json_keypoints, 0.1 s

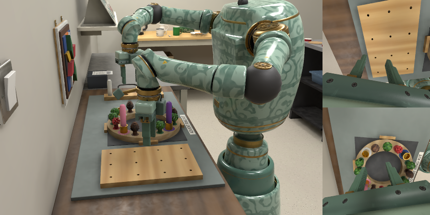R 492 -99 187, 1 1 -100, -96 -29 -1, 48. L 470 346 144, 0 0 -100, -37 -93 0, 48. Base. Camera 564 1165 557, -14 -92 -36, -99 16 0
{"right": {"points": [491.4, -99.5, 307.0, 524.7, -88.9, 187.3, 459.9, -108.9, 186.7]}, "left": {"points": [469.9, 345.6, 264.3, 457.3, 314.5, 144.2, 482.7, 377.4, 144.4]}, "base": [0.0, 0.0, 0.000]}

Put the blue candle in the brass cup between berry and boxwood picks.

{"right": {"points": [479.5, -150.6, 304.5, 512.0, -140.5, 184.5, 447.2, -160.5, 184.4]}, "left": {"points": [469.7, 345.5, 264.4, 457.2, 314.5, 144.3, 482.5, 377.4, 144.5]}, "base": [-0.1, -0.1, 0.000]}
